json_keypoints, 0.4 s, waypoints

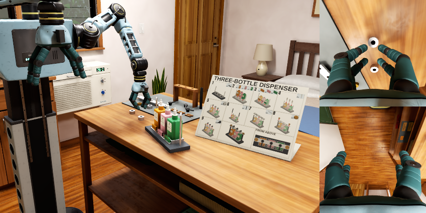R 556 -125 382, 0 0 -100, 0 100 0, 112, tips 19 -66 131, 19 66 131, -19 66 131, -19 -66 131. L 149 479 71, 4 -2 -100, -27 -96 1, 21, tips 19 19 131, 19 -19 131, -19 -19 131, -19 19 131. Base. Camera 1315 -444 548, -70 64 -31, 67 74 1
{"right": {"points": [555.7, -124.7, 502.1, 555.6, -190.7, 382.2, 555.8, -59.0, 382.0], "thumb": [18.6, -65.9, 131.1], "index": [18.6, 65.7, 131.2], "middle": [-18.6, 65.7, 131.2], "ring": [-18.6, -65.7, 131.2]}, "left": {"points": [144.8, 481.9, 191.4, 143.6, 459.3, 71.7, 154.8, 499.2, 71.3], "thumb": [18.6, 18.8, 130.6], "index": [18.6, -18.9, 130.6], "middle": [-18.6, -19.2, 131.3], "ring": [-18.6, 19.2, 131.0]}, "base": [0.0, 0.0, 0.000]}

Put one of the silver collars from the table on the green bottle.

{"right": {"points": [555.1, -125.0, 502.6, 554.9, -191.1, 382.7, 555.1, -59.4, 382.5]}, "left": {"points": [144.4, 479.4, 179.8, 137.7, 460.1, 59.7, 152.0, 499.1, 59.8], "index": [18.6, -19.7, 130.6], "middle": [-18.6, -18.7, 131.4], "ring": [-18.6, 19.1, 131.0]}, "base": [0.1, 0.1, 0.000]}
